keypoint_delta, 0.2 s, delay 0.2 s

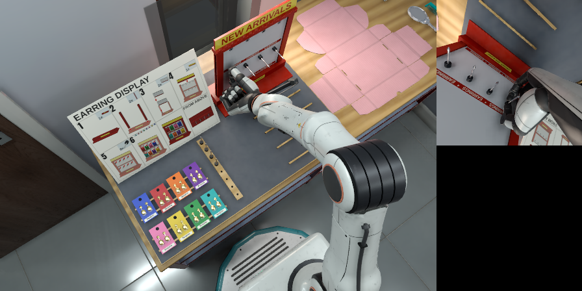R 37 945 627, -56 6 83, 4 100 -5, 0, tips 26 49 154, 28 77 157, 9 64 89, -15 61 80, -31 59 73. Base. Camera 1096, 0 93 36, 100 0 0

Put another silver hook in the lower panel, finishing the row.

R498501500500504500500495500t503521490i502482488m500499501r500500500l501500500 B500500500
